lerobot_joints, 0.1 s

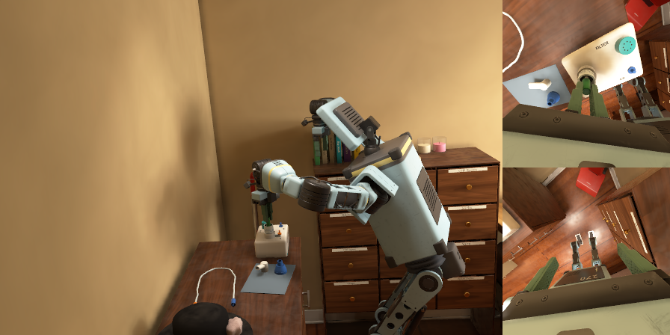R joints 153 27 -82 100 -49 107 -98, 353 -94 321, 0 0 -100, 0 -100 0, 110. L joints -24 115 62 106 109 -96 16, 445 378 158, 0 0 -100, -36 -93 0, 14. Torso joints 435. Base. Camera -314 1994 837, 43 -87 -25, -90 -42 -10
{"right_j1.pos": 152.9, "right_j2.pos": 27.0, "right_j3.pos": -81.6, "right_j4.pos": 100.1, "right_j5.pos": -49.0, "right_j6.pos": 107.0, "right_j7.pos": -97.8, "right_grip.pos": 100, "left_j1.pos": -23.9, "left_j2.pos": 115.4, "left_j3.pos": 61.9, "left_j4.pos": 105.7, "left_j5.pos": 109.4, "left_j6.pos": -96.4, "left_j7.pos": 16.3, "left_grip.pos": 13, "t1.pos": 435.3, "forward.pos": 0.0, "left.pos": 0.0, "turn_left.pos": 0.0}

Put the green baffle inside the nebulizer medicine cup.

{"right_j1.pos": 152.9, "right_j2.pos": 27.0, "right_j3.pos": -81.6, "right_j4.pos": 100.1, "right_j5.pos": -49.0, "right_j6.pos": 107.0, "right_j7.pos": -97.8, "right_grip.pos": 100, "left_j1.pos": -24.2, "left_j2.pos": 115.1, "left_j3.pos": 61.6, "left_j4.pos": 106.1, "left_j5.pos": 109.0, "left_j6.pos": -95.8, "left_j7.pos": 16.4, "left_grip.pos": 10, "t1.pos": 435.3, "forward.pos": 0.1, "left.pos": -0.1, "turn_left.pos": 0.0}
